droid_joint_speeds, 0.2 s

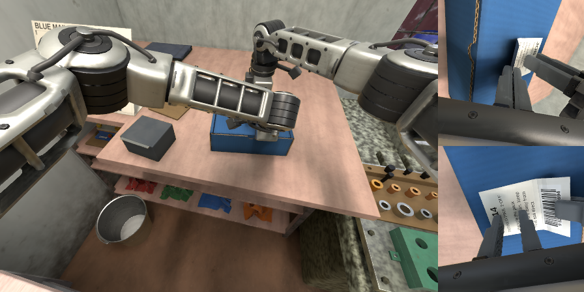R joints 86 11 -90 43 -92 87 -52, 598 -120 107, 0 -1 -100, -100 8 0, 22. L joints 92 -9 -110 79 -132 70 8, 529 -122 114, 71 -6 -71, 70 -6 71, 0. Torso joints 447. Base. Head 0 49. Camera 118 0 468, 66 0 -75, 0 -100 0

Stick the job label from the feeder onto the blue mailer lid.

[-0.08, -0.03, -0.02, -0.05, -0.02, -0.08, -0.02, 0.80, 0.03, 0.02, 0.02, 0.03, 0.01, 0.01, -0.01, 0.87, 0.000, 0.000, 0.000, 0.00, 0.00, 0.00]
